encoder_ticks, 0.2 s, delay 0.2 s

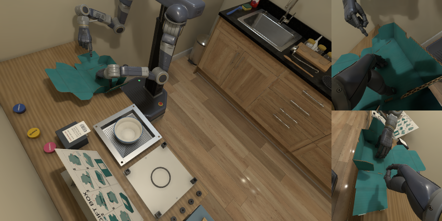R joints 45 19 -36 105 50 -98 -53, 430 -168 870, 4 7 -100, 47 88 8, 0, tips 32 79 94, 29 110 121, 5 40 64, -10 38 59, -22 38 54. L joints 31 30 -51 83 58 -87 -66, 447 72 797, 1 -1 -100, -1 100 -1, 79, tips 15 0 124, 21 -93 125, 4 -94 125, -13 -95 122, -28 -96 107. Torso joints 569. Base. Camera 866 847 1814, -49 -30 -82, -74 64 21
2556,2267,1636,3245,2620,936,1445,0,32,79,94,29,110,121,5,40,64,-10,38,59,-22,38,54,2406,2386,1473,2994,2704,1057,1292,79,15,0,124,21,-93,125,4,-94,125,-13,-95,122,-28,-96,107,569,0,0,2048

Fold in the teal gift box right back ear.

2608,2184,1693,3207,2626,1075,1393,0,32,78,94,29,110,121,5,40,64,-10,38,59,-22,38,55,2407,2382,1472,2983,2703,1062,1283,78,15,-1,125,21,-93,125,4,-94,125,-13,-95,122,-28,-95,107,568,0,0,2048
